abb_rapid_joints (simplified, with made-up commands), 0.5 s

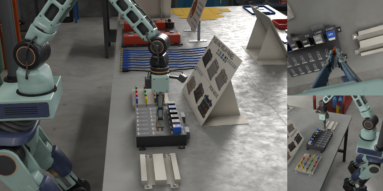R joints 14 32 -2 108 1 41 -16, 483 -129 892, -1 0 -100, -1 -100 0, 8. Torso joints 352. Base. Camera 387 -1618 1558, 2 93 -36, 100 -4 -3
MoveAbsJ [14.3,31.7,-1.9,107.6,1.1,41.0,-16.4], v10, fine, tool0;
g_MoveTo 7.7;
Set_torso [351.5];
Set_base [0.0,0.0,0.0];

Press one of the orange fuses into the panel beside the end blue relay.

MoveAbsJ [14.8,34.8,-1.6,107.6,1.5,38.2,-17.0], v50, fine, tool0;
g_MoveTo 0.4;
